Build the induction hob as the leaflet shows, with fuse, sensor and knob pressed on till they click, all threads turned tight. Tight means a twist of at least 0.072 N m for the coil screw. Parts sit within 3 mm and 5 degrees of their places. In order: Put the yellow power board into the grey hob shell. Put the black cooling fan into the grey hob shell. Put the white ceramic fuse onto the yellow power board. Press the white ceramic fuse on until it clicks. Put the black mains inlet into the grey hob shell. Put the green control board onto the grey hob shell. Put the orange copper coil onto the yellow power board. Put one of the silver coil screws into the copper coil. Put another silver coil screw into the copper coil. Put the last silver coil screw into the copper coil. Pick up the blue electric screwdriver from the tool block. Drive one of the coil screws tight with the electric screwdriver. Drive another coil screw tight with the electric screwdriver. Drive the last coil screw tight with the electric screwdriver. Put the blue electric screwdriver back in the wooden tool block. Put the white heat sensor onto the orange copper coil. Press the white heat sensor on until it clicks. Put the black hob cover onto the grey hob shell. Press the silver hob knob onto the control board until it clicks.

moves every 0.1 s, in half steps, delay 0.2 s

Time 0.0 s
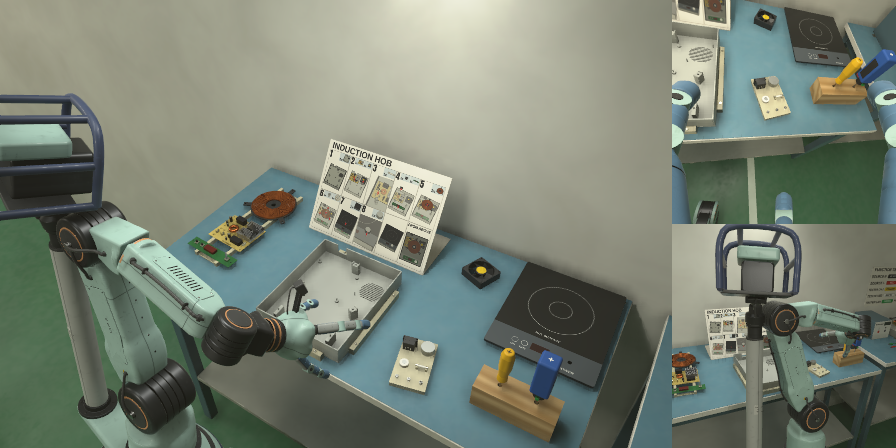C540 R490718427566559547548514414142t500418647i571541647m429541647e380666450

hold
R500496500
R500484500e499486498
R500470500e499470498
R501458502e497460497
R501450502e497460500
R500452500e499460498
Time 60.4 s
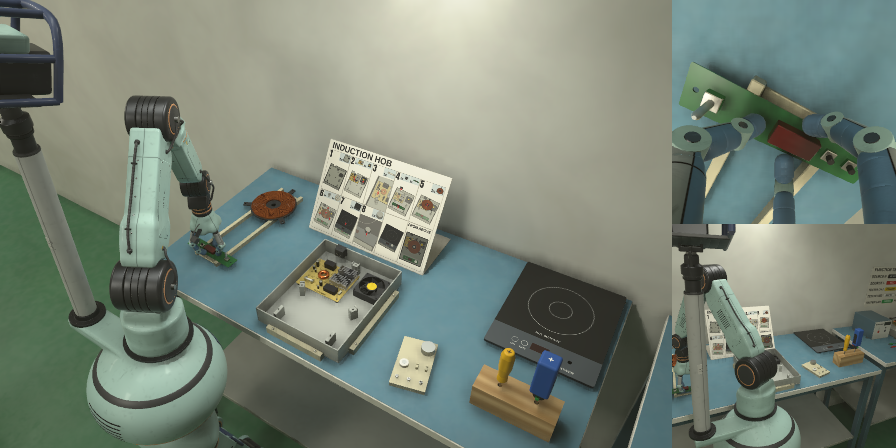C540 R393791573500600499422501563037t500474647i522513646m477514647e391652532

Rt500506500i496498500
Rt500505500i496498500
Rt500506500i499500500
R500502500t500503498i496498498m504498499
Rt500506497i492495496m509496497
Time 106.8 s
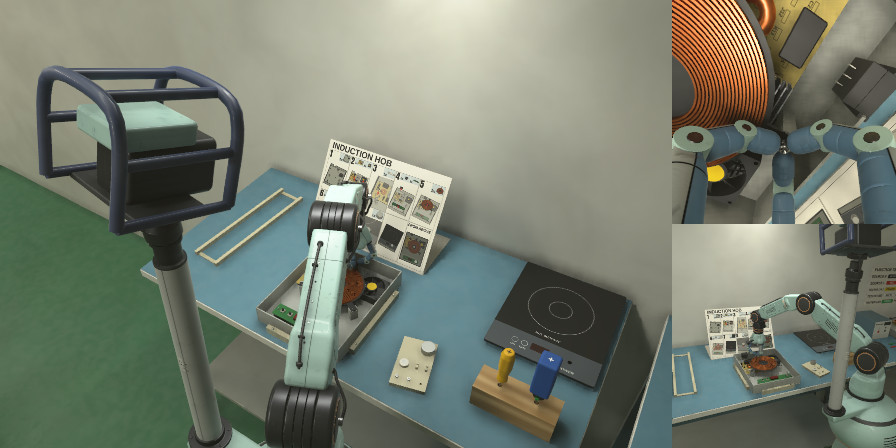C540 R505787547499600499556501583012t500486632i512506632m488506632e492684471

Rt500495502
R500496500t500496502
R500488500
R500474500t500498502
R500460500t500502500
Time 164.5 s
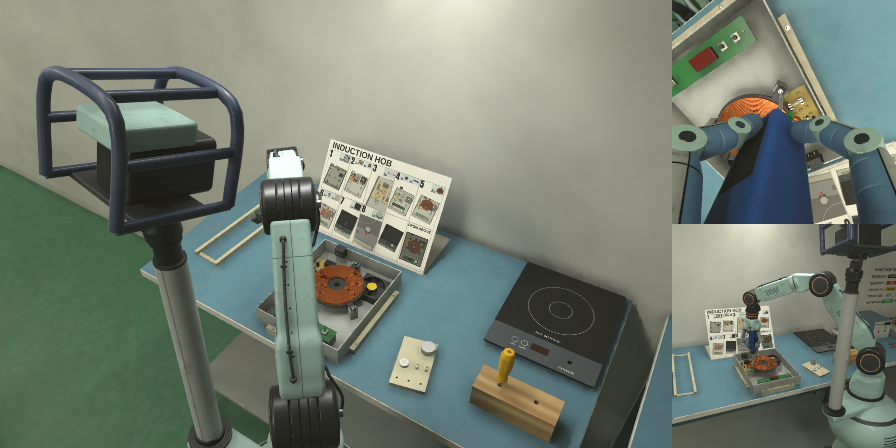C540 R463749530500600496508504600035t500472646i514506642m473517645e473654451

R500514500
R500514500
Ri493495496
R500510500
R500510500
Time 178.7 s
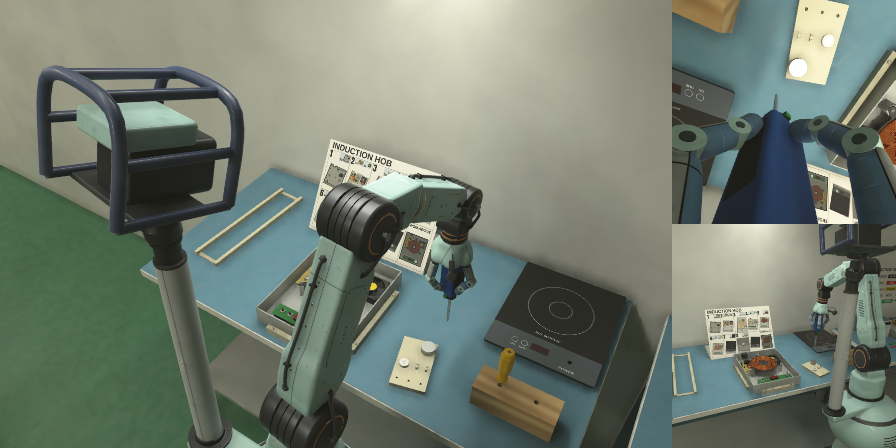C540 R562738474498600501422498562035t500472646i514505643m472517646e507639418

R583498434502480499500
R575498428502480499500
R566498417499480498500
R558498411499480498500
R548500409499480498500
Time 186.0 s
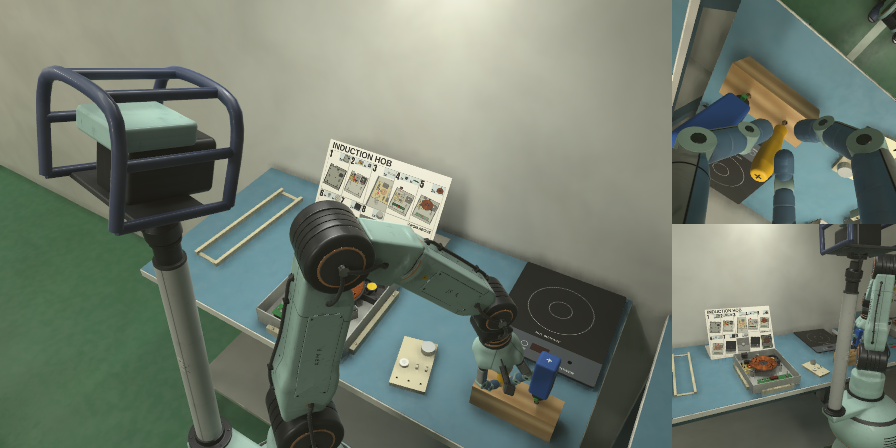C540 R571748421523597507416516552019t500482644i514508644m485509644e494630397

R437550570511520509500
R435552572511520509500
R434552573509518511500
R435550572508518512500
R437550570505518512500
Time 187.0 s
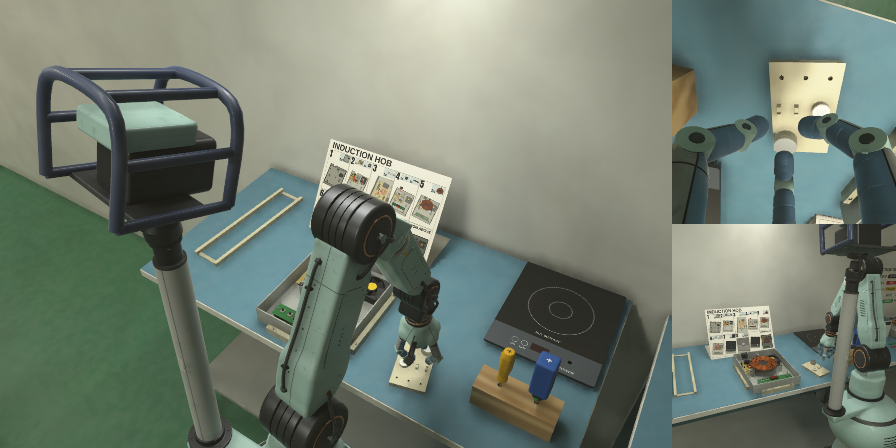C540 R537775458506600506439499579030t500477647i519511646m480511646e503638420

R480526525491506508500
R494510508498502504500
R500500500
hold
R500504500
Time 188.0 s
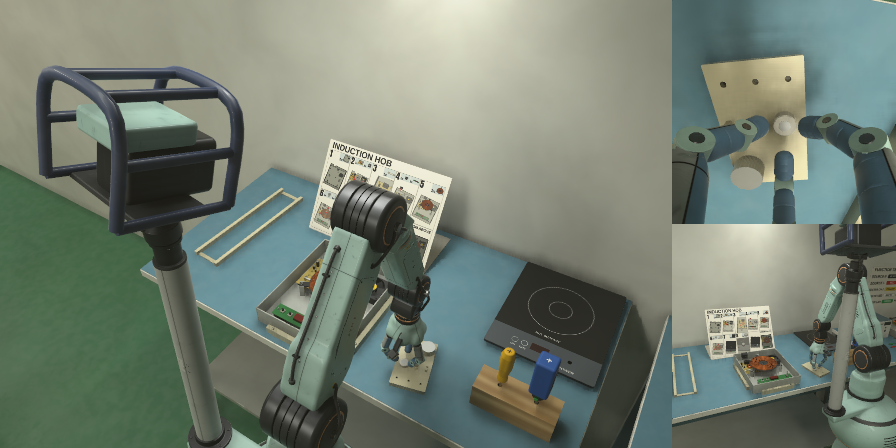C540 R532789463499600499444500583030t500477647i519511646m480511646e510648434

hold
hold
R500502500t500505500i497498500m504498500
hold
Rt500505500i496498500m504498500
Rt500505500i496498500m504497500
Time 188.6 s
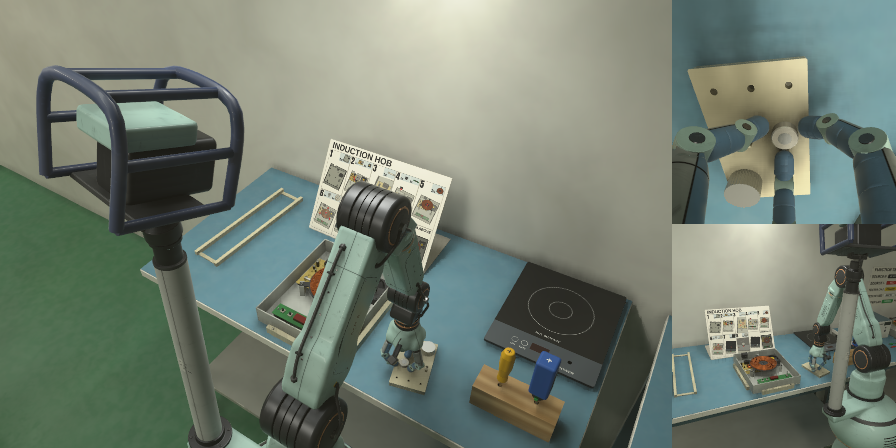C540 R532792463499600500444500583026t500479646i518510646m482511646e511649435

Rt500505500i500501500m504497500
Rt500502498i497498498m503498498
R500500500t500502498i496497497m504498497
R499486498498500501500
R500470500i496498499
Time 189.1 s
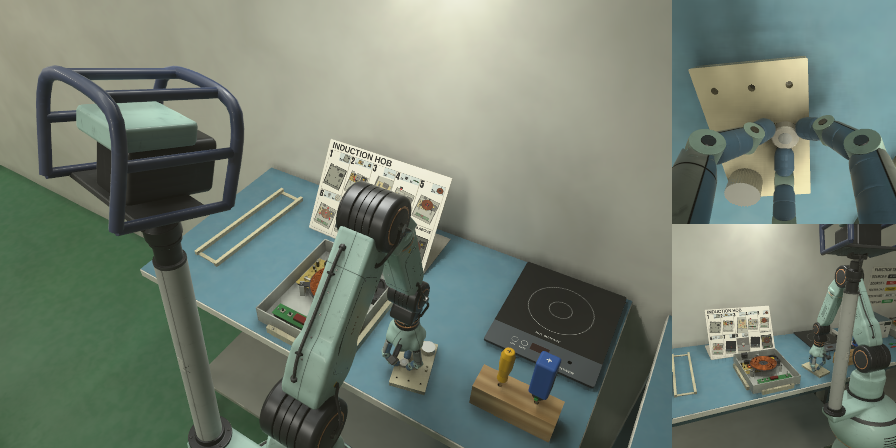C540 R532792463500600500444500583021t500482646i517509646m484509647e511649435

R500456500i497499499m503498499
R500452500
R500468500
R500490500
hold
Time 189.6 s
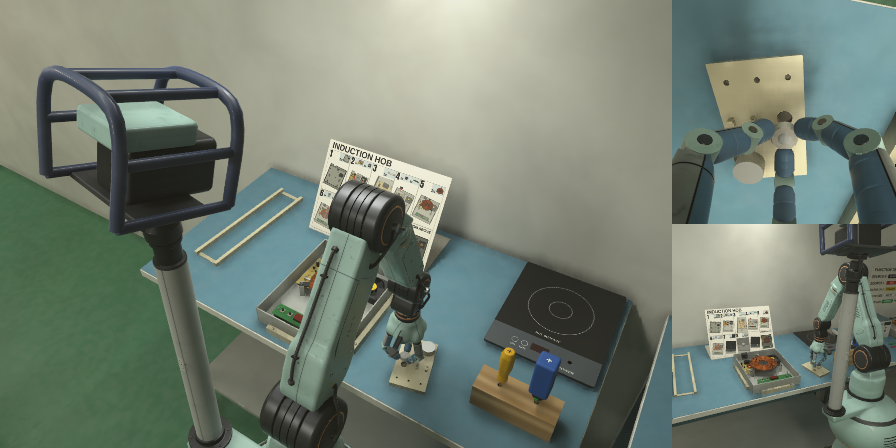C540 R532782463499600499444500583020t500482646i516509646m485509646e507644429

hold
R498490501
R497478505
R486466520
R474462538
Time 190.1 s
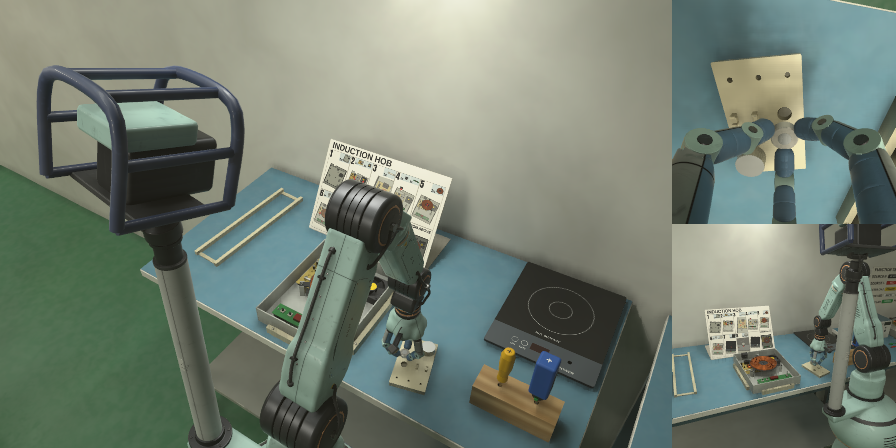C540 R532780464499600499444500583020t500482646i516509646m485509646e505642428

R459470559500498500500
R447480577
R443490584
R442496586
R442498586
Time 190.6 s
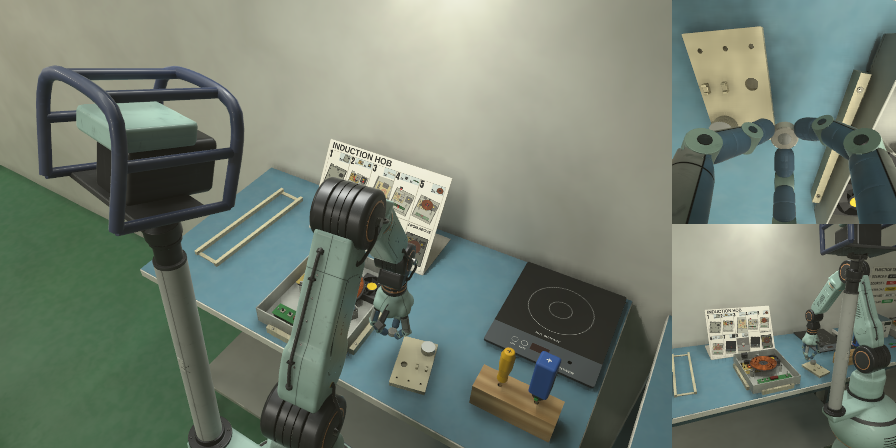C540 R522773478500600499443501582020t500482646i516509646m485509646e498642431

R441500585
R441500585501498502500
R444502585
R444502585
R446502581
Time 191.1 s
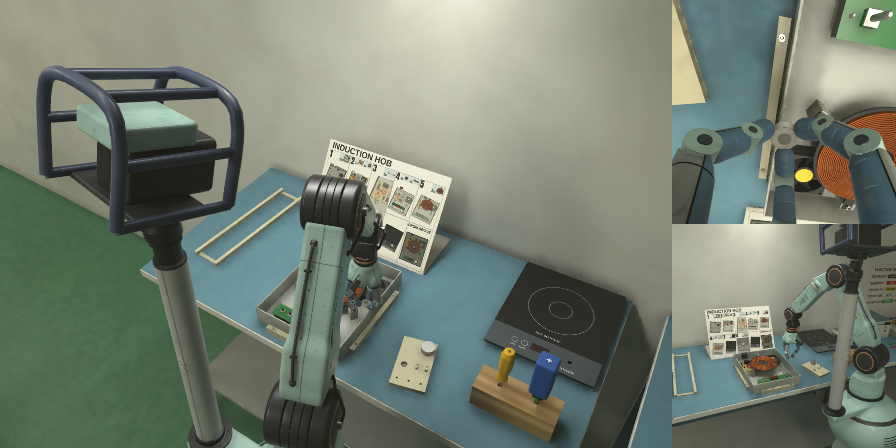C540 R508773499500600498443501582020t500482646i516509646m485509646e493647441

R450504574
R454510569501498502500
R463520555
R471526540
R484518522
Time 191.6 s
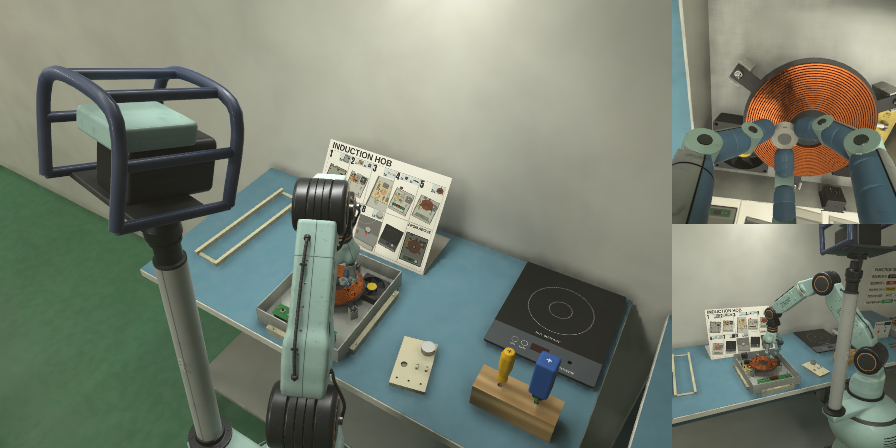C540 R493775522499600498442501581020t500482646i516509646m485509646e486659456

R495506507
hold
hold
R500510500
R500520500502500499500
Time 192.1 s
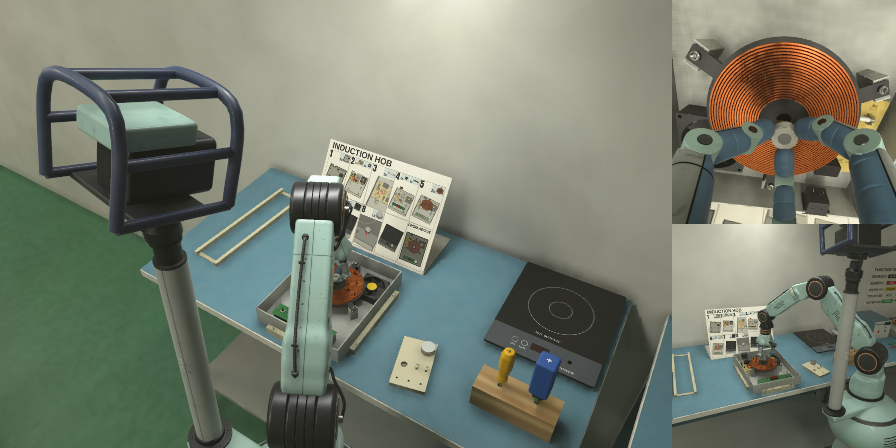C540 R491778526499600499442501581020t500482646i516509646m485509646e486662458

R500522500
R500516500
R500512500
R502512499t500502499i497499499m502498499
Rt500501500i499500500m501499500
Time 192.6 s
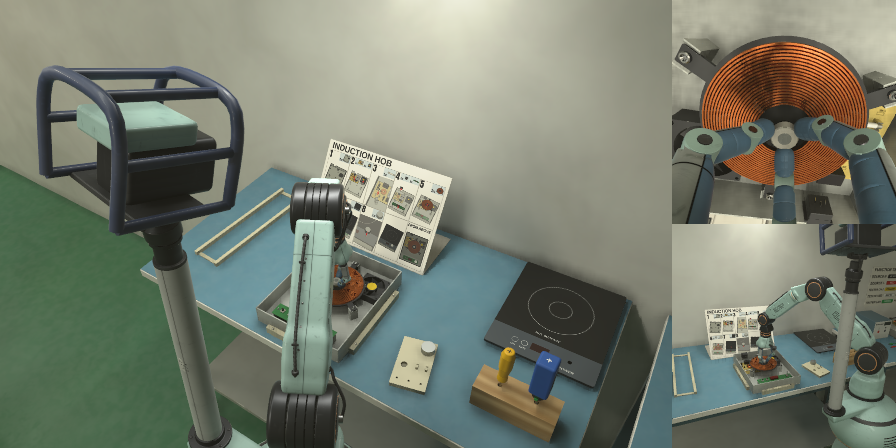C540 R491782526500600499442500581020t500482646i516509646m485509646e486664460

Rt500499500i501501500m499501500
R500500500t500496500i503501500m497502500
Rt500496500i504502500m497502500
Rt500496500i503501500
Ri501501500m498501500
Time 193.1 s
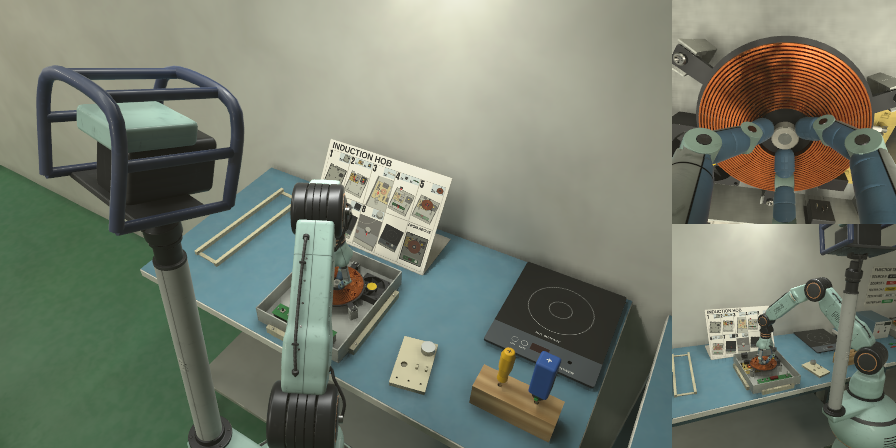C540 R491783526500600499442500581024t500481646i518510646m483510646e486664460

Rt500497501
Rt500497501
hold
Rt500496501
hold
Rm498501500
R500498500t500496501
R500484500
R500472500t500496501
R500478500t500499501m500499500
Rt500501500i501500500
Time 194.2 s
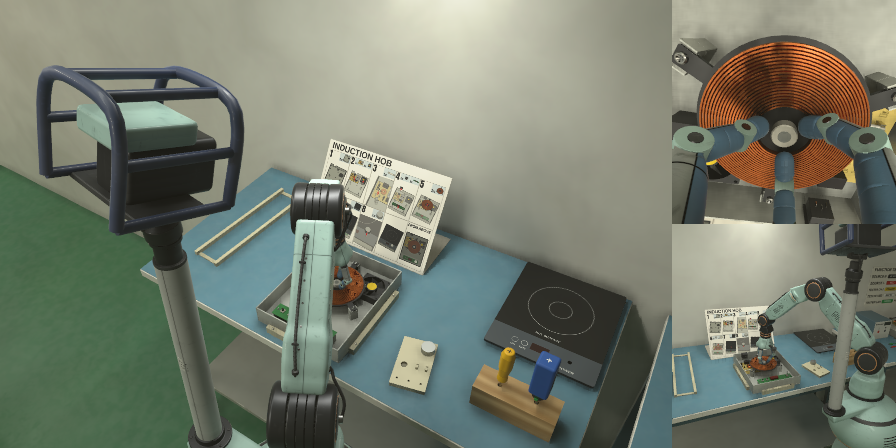C540 R491781526500600499442500581032t500475646i520511646m479513646e486663459

Rt500502500i501501500
Rt500506500i497498501m504498501
hold
Rt500506500i496498500m504498500
Rt500506500i495497500m506497500
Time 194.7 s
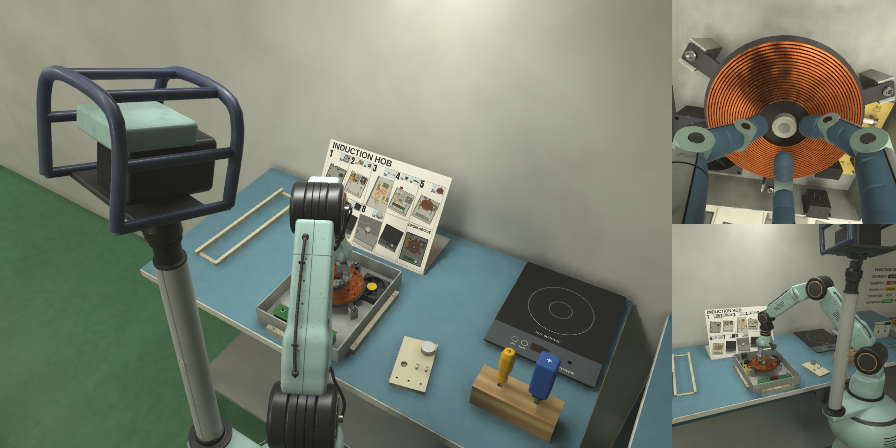C540 R491779526500600499442500581028t500478647i519511647m481511647e486662458

Rt500506500i495497500
Rt500506500i495497500m505497500
Rt500506500i495497500m506497500
Rt500506500i495497500m506497500
Rt500506499i495497499m506497499
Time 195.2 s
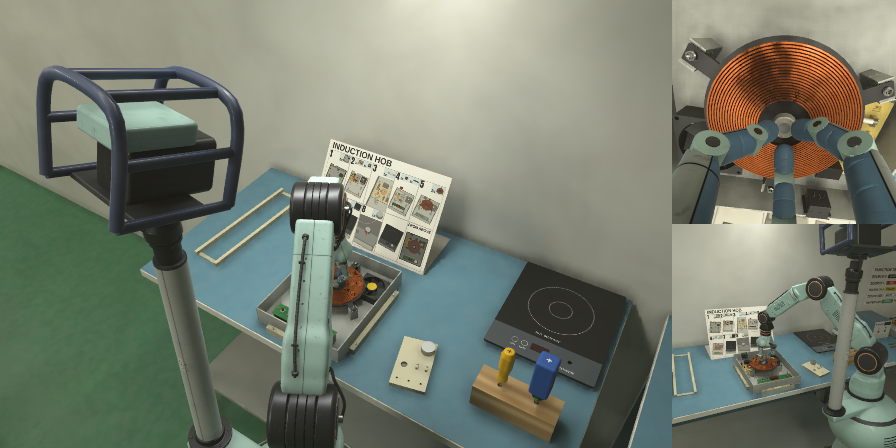C540 R491779526500600499442500581013t500487647i513507647m487508647e486662458

Rt500505499i494497499m506496499
Rt500502499i496498499m503498499
R500508500t500504498i495497497m505496497
R500514500t500505498i495497497m506496497
R500516500i495497497
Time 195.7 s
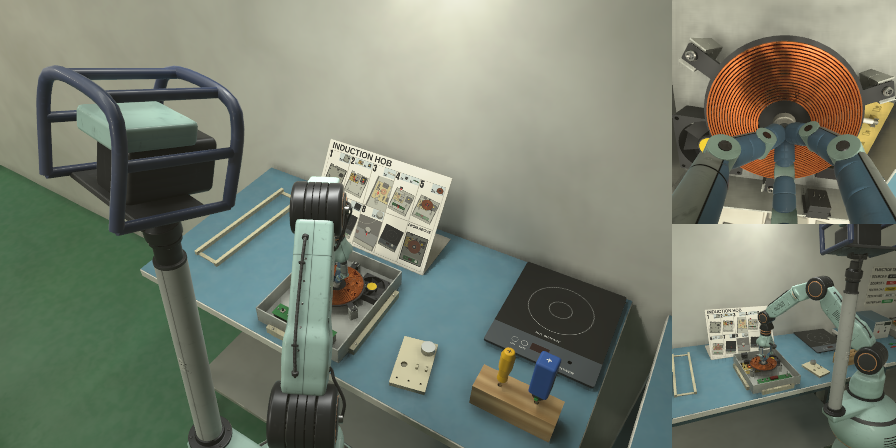C540 R491779526500600499442500581000t500493647i507504647m493504648e486663459

R500514500m505497497
R500516500t500509495i489494493m511493493
R500520500t500521487i475485480m525485480
R500520500t500531476i464479464m536479463
Rt500531476i464479463m536478462
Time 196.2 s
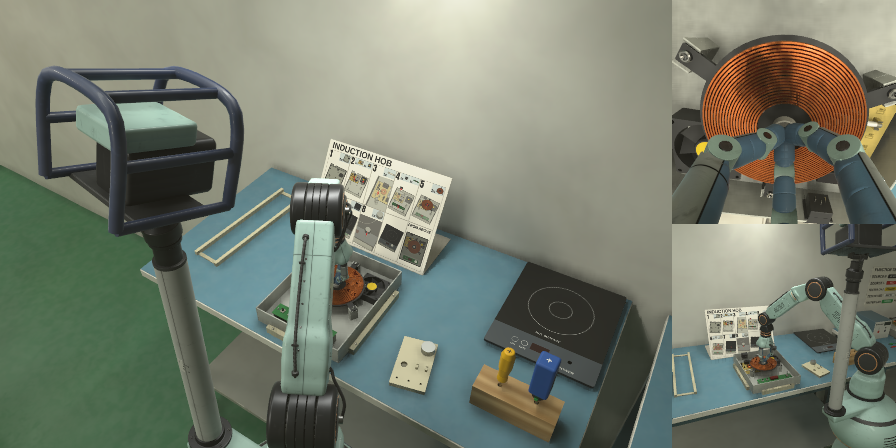C540 R491781526500600500442500581000t500494647i507504646m494504647e486663459

hold
hold
R499504498
R499488498
R500462500
R500442500
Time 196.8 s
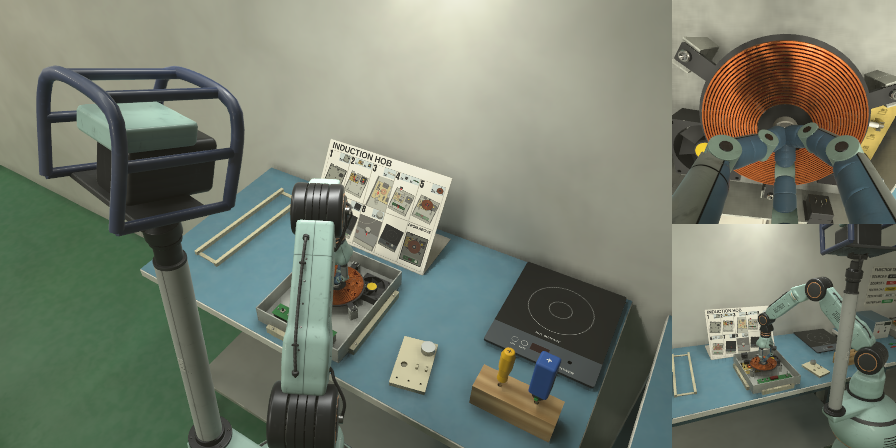C540 R491782526500600499442500581000t500495645i505504646m495504646e486664459

R499458498
hold
hold
hold
B500499500
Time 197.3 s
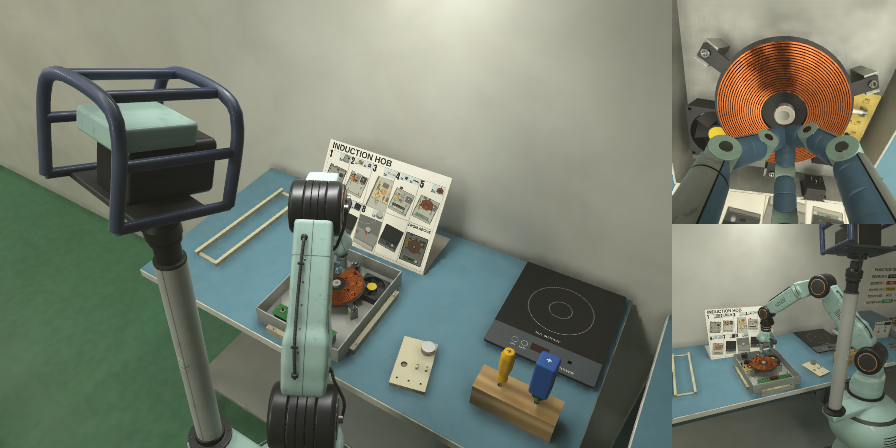C540 R491773527500600499442500581000t500495645i505504646m495504646e485659456

Rt500525482i470482472m531482471 B503495500
Rt500519487i476486480m524485479 B507488500
Rt500513492i483491487m517490487 B512480499
Rt500506496i490495494m510494494 B515474499
Rt500500499i498500499m502499499 B517470499
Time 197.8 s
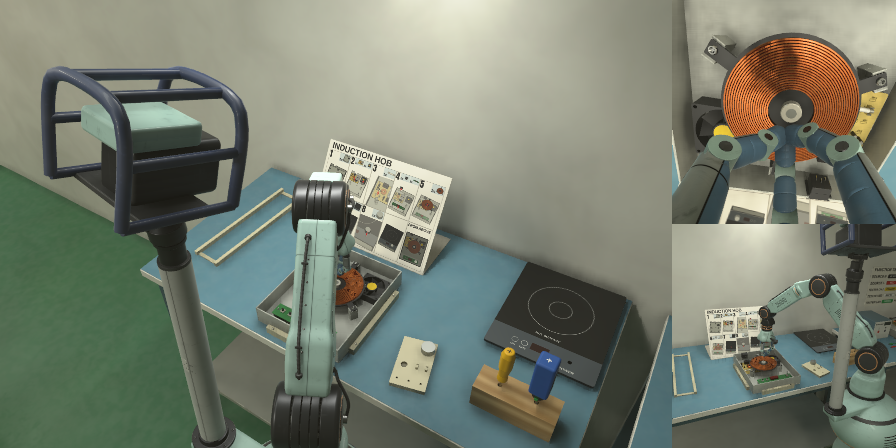C540 R496773526500600499442500581000t500495646i506504646m495504646e491659456

Ri498500499 B517470499
B516472499
Rm503499498 B513478499
R498500501i497499498 B509485499
hold
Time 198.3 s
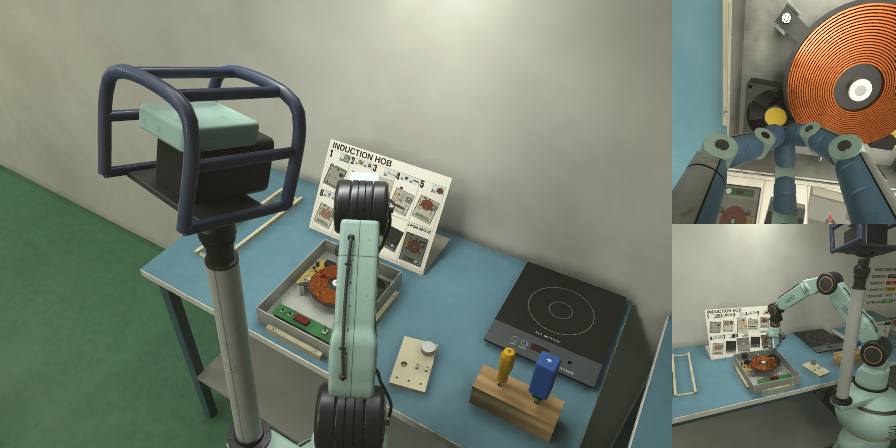C540 R515773525499600499442500582000t500493646i507505646m494505647e508659454

B501499500
hold
Rt500499501i500501501m501500501 B501499500
Rt500501501i499500501m502500501 B502497500
Ri498500500 B502495500
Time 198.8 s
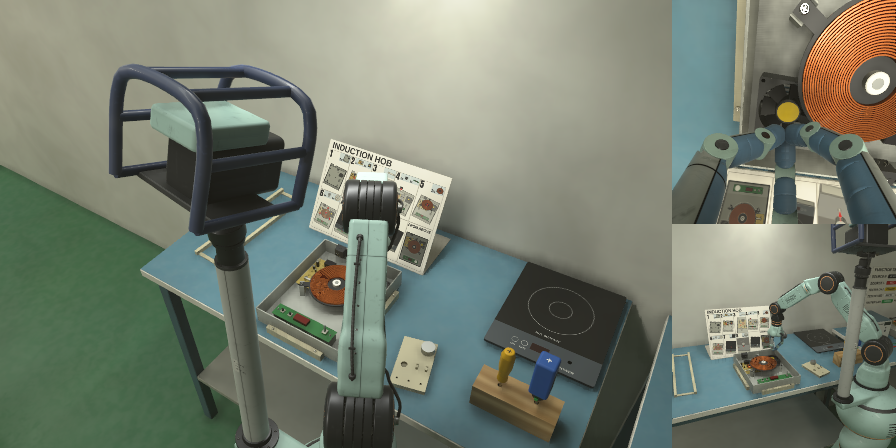C540 R516773525500600499442500582001t500492646i507505646m493505647e511660455

Rt500503498i495498497m506497497 B503495500
Rt500516489i479489484m522488483 B503495500
Rt500521485i472485477m528484475 B503494500
Rt500514491i481490486m520489485 B504494499
Rt500506496i489494493m511493492 B504493499
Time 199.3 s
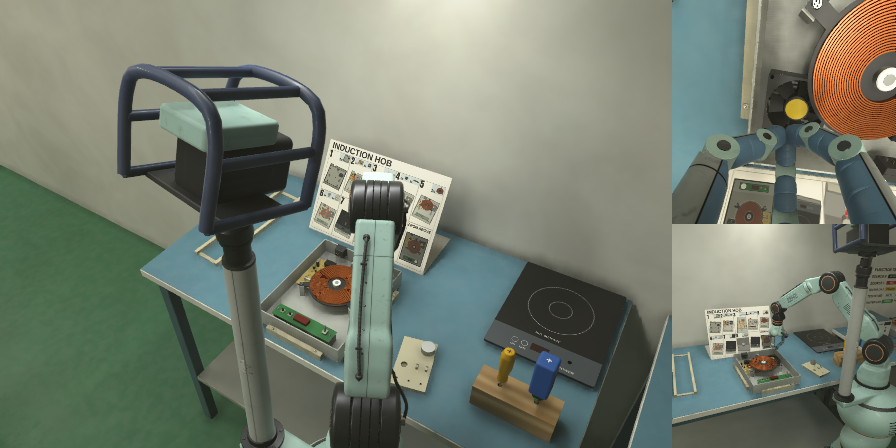C540 R519773525500600499442500582000t500495645i506504646m495505646e513659454

Rt500499500i498499499m503498498 B504493500
Ri498500499m502498498 B505492500
Ri498500499 B505492500
B505491500
B505491500
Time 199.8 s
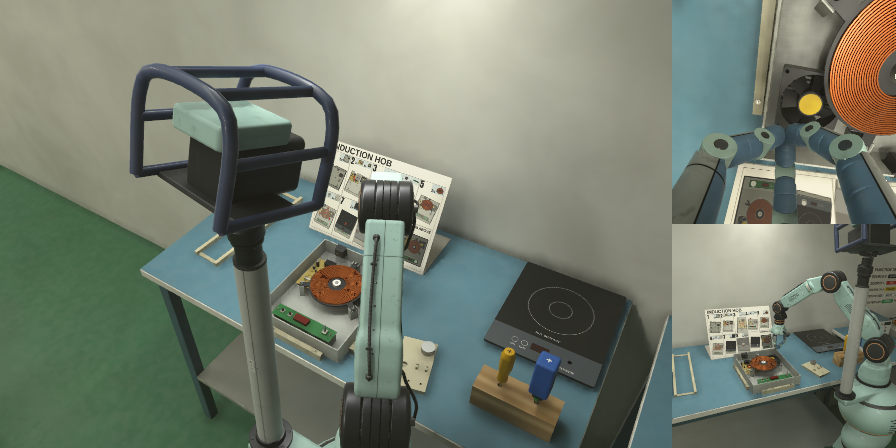C540 R524773524500600499442500582000t500493645i507505646m494505646e518659454

B505491499
B505491499
Rt500502499 B506491500
B506491500
Rm504498498 B505491500
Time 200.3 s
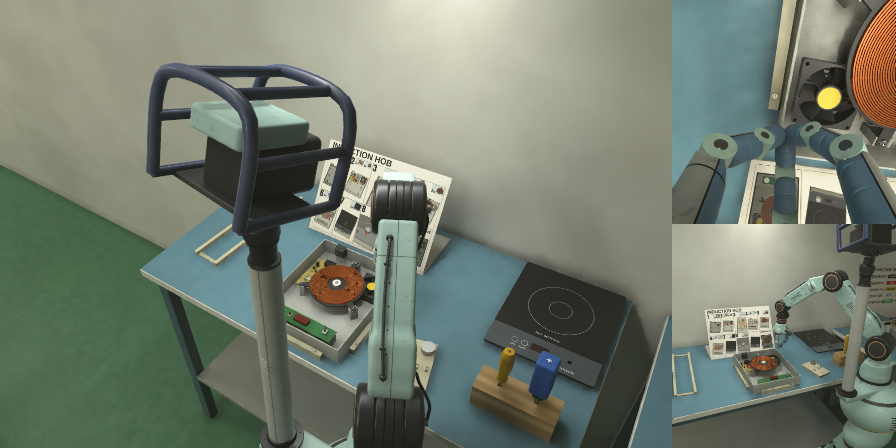C540 R530773524500600499442500582000t500493645i507505646m494505646e523659454

B505491499
B505491499
B505491500
Rt500503499 B505491500
Ri497499498 B505492500
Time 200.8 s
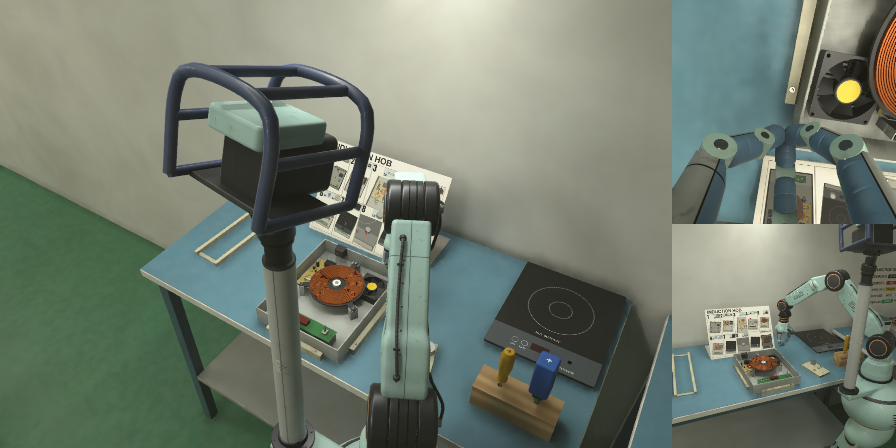C540 R536773524500600499443500582000t500493645i507505646m494505646e529659453

B504493500
Ri496499499 B504493500
B504494499
Rm504498498 B503495499
B503495500
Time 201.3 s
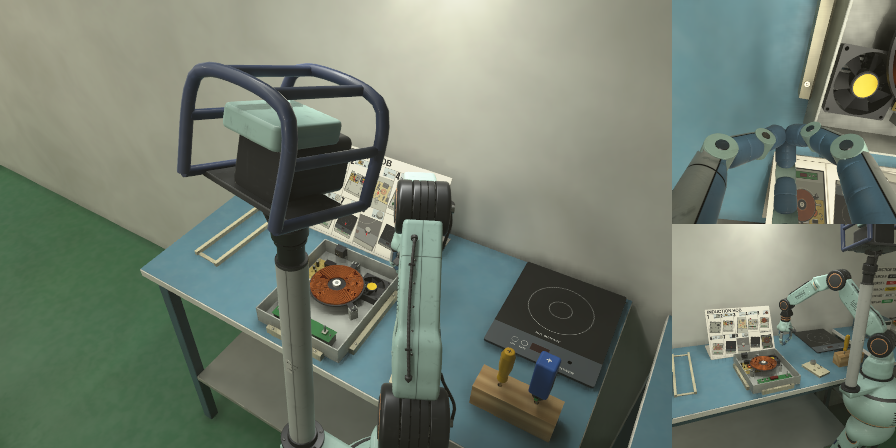C540 R540773523500600499443500582000t500493645i507505646m494505646e534659453

B503495500
B502496500
Rt500503499
B501499500
hold
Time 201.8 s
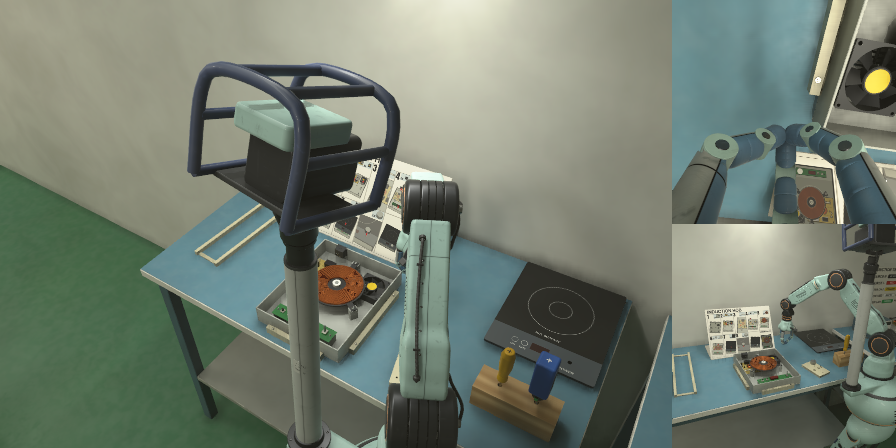C540 R544773523499600499443500582000t500493646i507505646m494506647e537659453

hold
Rm505497498
hold
hold
hold
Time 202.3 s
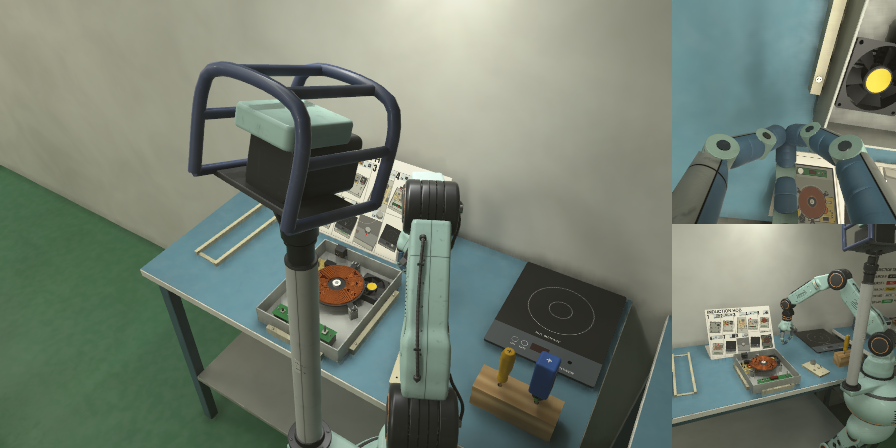C540 R544773523500600499443500582000t500494646i507505647m494506647e537659453

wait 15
R506500495503502500500
R515502490504506499500t500494501i503503500m497502500
R527502479508514501500t500475503i522513503m478513503
R542502469510520502500t500459501i536522501m465521501
R558504458511526501500t500467500i534519500m465520499
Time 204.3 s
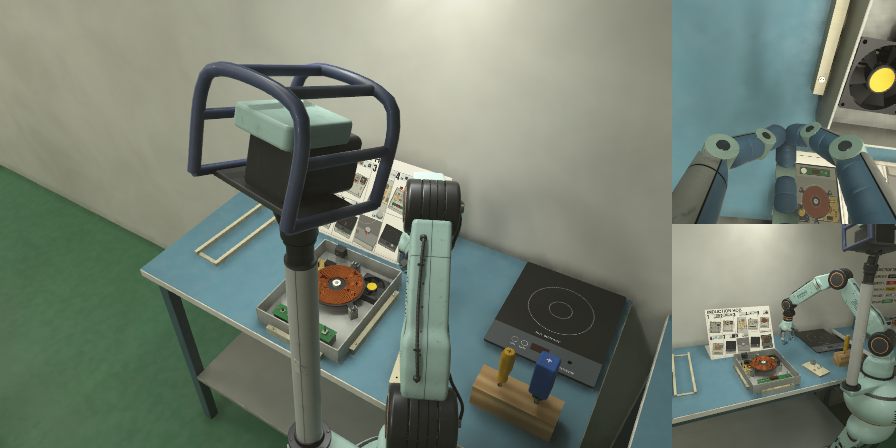C540 R545773522500600501444499583001t500492646i508506647m494506647e538658452

R567506453511530501500t500477498i521512498
R572506449510532502500i509504498m489505498
R575506446508534503500t500495499
R576506445507534502500
R576506445506534500500m500499500
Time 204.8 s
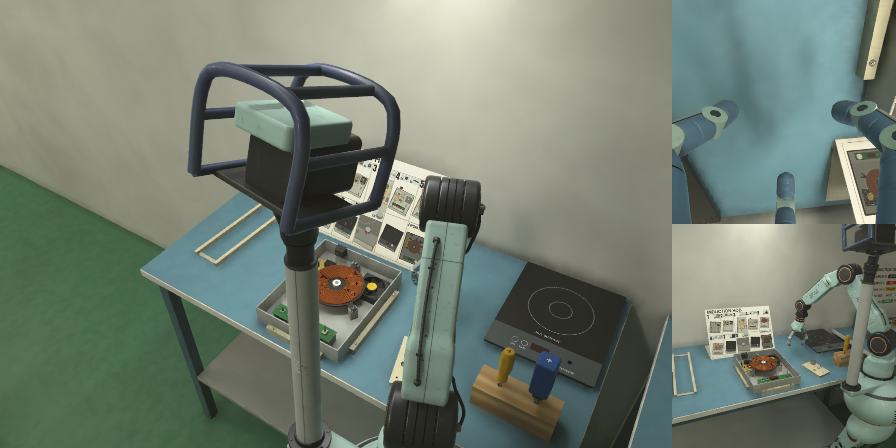C540 R562774510500599512470489595090t500447647i545527647m455528647e547650441

R576508445504536502500
R576506448504536502500i500499500
R578506446503536500500
R575506446504534499500
R575508446504534499500
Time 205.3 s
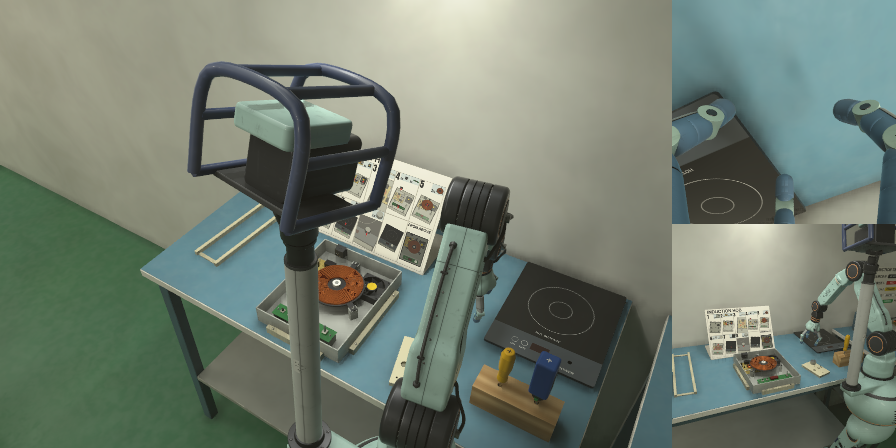C540 R583776495503599517503483599091t500447646i546527647m454527647e556648433

R576506445503534500500
R576506448503534500500
R575508449501534502500
R570512450498534501500
R566512454497530503500
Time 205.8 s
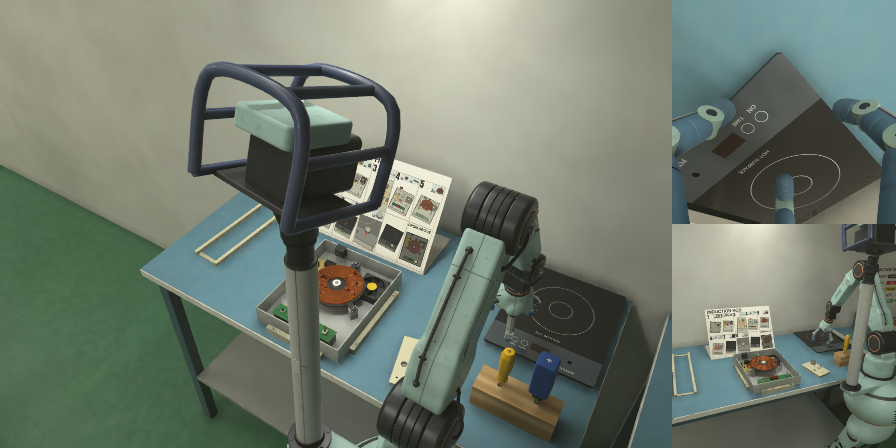C540 R604778480508598519534480592091t500447646i546527647m454527647e565647427

R555520463497524503500
R543526471497520503500
R523516483497512503500
hold
R500500500
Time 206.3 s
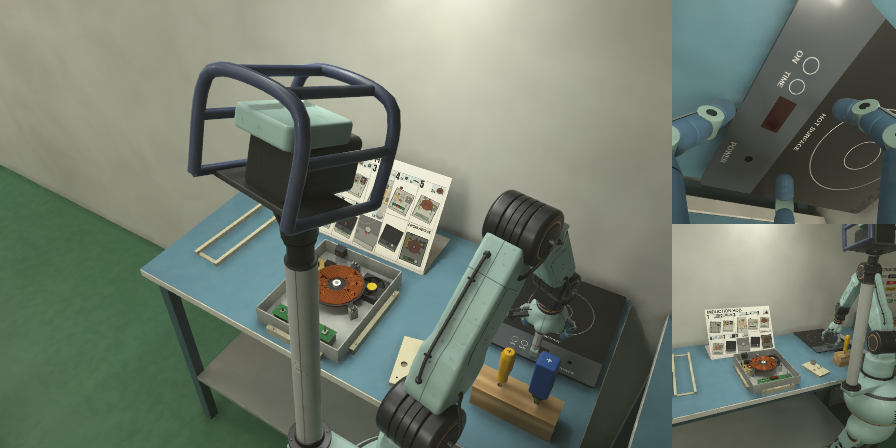C540 R618783469509599514555483582091t500447646i546527647m454527647e573651426

hold
hold
hold
hold
R498520501
R500538500
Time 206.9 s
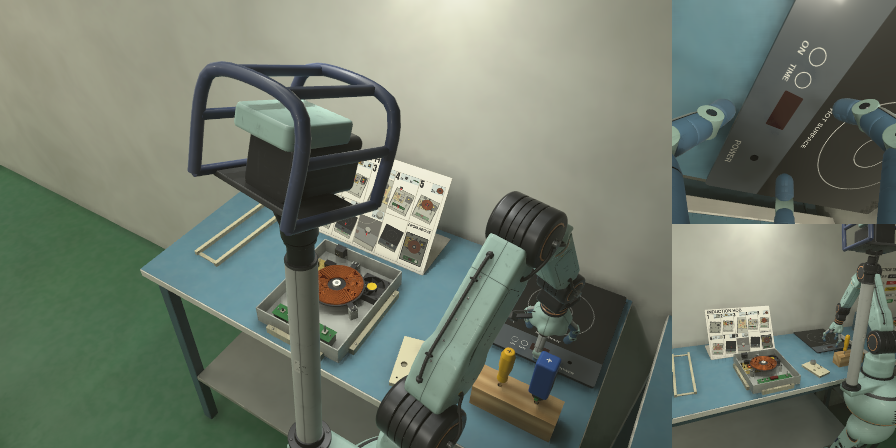C540 R619783469509599514556484581091t500447646i546527647m454527647e573651426

R501542502502500499500
R505534506503500497500
R510522518505500496500
R518510530508500493500
R518502530512500492500
